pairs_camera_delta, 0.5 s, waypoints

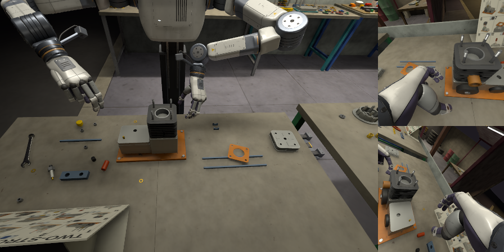R -294 -71 541, 8 77 64, 76 36 -54, 51, tips 15 13 125, 24 80 126, 6 80 126, -10 40 66, -21 40 60. L -19 -73 750, -50 66 56, -45 -75 48, 68, tips 15 -5 125, 24 -89 126, 6 -88 125, -10 -40 66, -21 -39 60. Base. Camera 626, 5 -69 -72

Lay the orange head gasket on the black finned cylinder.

R: position x=+1 y=-1 z=+0 rotation rx=+0.0 ry=+0.3 rz=+0.4 grip=-1 thumb thumb_x=+0 thumb_y=+0 thumb_z=+0 index index_x=+0 index_y=+0 index_z=+0 middle middle_x=+0 middle_y=+1 middle_z=+0 ring ring_x=+0 ring_y=+0 ring_z=+0 little little_x=-1 little_y=+0 little_z=-1 | L: position x=+145 y=+86 z=-20 rotation rx=-8.9 ry=+31.9 rz=+6.8 grip=+5 thumb thumb_x=+0 thumb_y=+3 thumb_z=+0 index index_x=+0 index_y=-2 index_z=+0 middle middle_x=+0 middle_y=-3 middle_z=+0 ring ring_x=+0 ring_y=+0 ring_z=+1 little little_x=+0 little_y=+0 little_z=+0 | base forward=+0 left=+0 turn_left=+0.0
